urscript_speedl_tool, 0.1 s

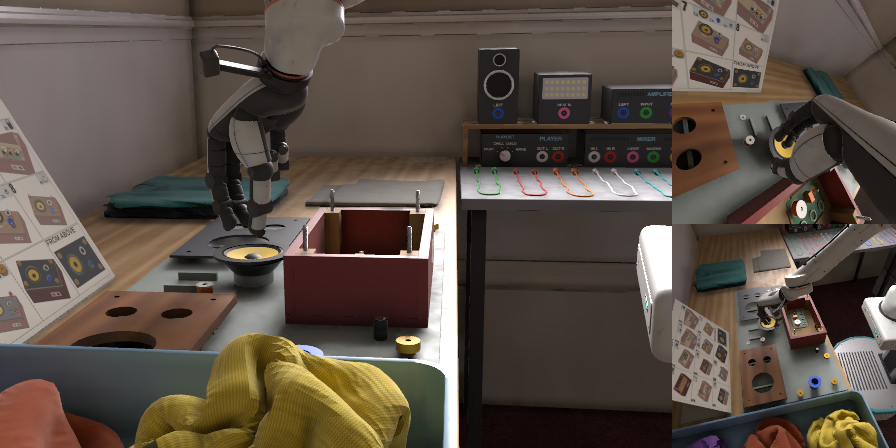R -120 229 1028, 2 100 1, -55 1 83, 32, tips 22 40 177, 34 93 179, 9 93 178, -14 57 94, -30 56 85. Base. Camera 347, 0 23 97, 100 2 0

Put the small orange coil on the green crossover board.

speedl(in_tool([0.048, 0.025, 0.035, 0.00, 0.00, -1.12]), a=5)
rq_move(194)
set_thumb([0.000, 0.000, 0.000])
set_index([0.000, 0.000, 0.000])
set_middle([0.000, 0.000, 0.000])
set_ring([0.000, 0.000, 0.000])
set_little([0.000, 0.000, 0.000])
set_base([0.000, 0.000, 0.00])
